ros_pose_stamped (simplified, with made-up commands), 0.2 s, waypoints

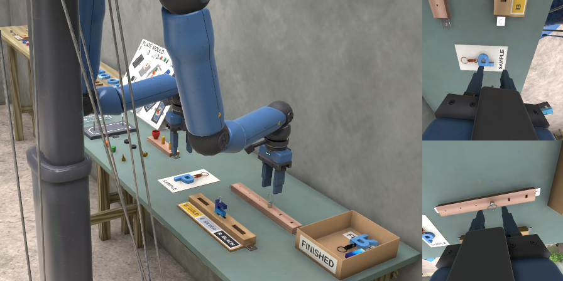R 480 -87 92, 0 0 -100, -2 -100 0, 40. L 345 196 128, 0 0 -100, -99 17 0, 40. Base. Camera -550 -1222 860, 53 75 -38, 83 -56 5
right_pose: {position: {x: 0.4805, y: -0.0869, z: 0.0917}, orientation: {x: 1.000, y: -0.009, z: -0.002, w: 0.000}}
right_gripper: {position: 0.0404}
left_pose: {position: {x: 0.3453, y: 0.1960, z: 0.1278}, orientation: {x: -0.644, y: 0.765, z: 0.000, w: 0.001}}
left_gripper: {position: 0.0401}
base: {forward: 0.0000, left: 0.0000, turn_left: 0.000}

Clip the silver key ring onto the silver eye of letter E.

right_pose: {position: {x: 0.4806, y: -0.0868, z: 0.0814}, orientation: {x: 1.000, y: -0.009, z: -0.002, w: 0.000}}
left_pose: {position: {x: 0.3451, y: 0.1961, z: 0.1280}, orientation: {x: -0.644, y: 0.765, z: 0.000, w: 0.001}}
